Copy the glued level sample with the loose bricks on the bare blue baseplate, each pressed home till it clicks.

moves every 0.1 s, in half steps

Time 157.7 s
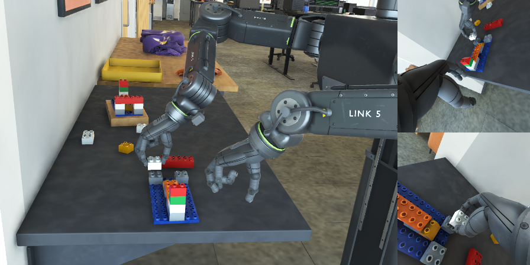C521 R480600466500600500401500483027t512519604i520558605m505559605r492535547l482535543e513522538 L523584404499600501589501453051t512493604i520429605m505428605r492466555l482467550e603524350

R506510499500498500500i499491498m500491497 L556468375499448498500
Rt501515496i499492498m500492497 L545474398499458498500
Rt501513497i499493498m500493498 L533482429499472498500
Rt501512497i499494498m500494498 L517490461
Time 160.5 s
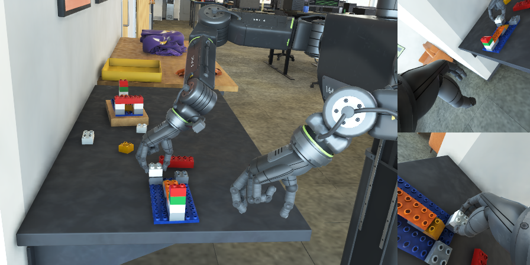C521 R480604466500600501401500483028t512518605i520558606m505558606r491537547l482535543e513524537 L532579384500600500598500480051t512493604i520429605m505428605r492466555l482467550e623526349

R508500507t501508499r500499500
R507502501r500499501l500500501
Rt501511498i500495499
R501504497t501516496i499493498m500493497
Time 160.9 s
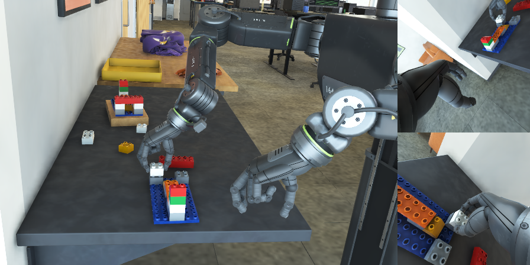C521 R481604466500600500401500483028t512518605i520558606m505558606r491536548l482535543e513524537 L532579384500600500598500480051t512493604i520429605m505428605r492466555l482467550e623526349

R499510498t503529490i498486496m500486495
R500514500t506542479i497478492m499479490
R499518503t506544477i497477491m499478490
R499522503t507544476r500501499
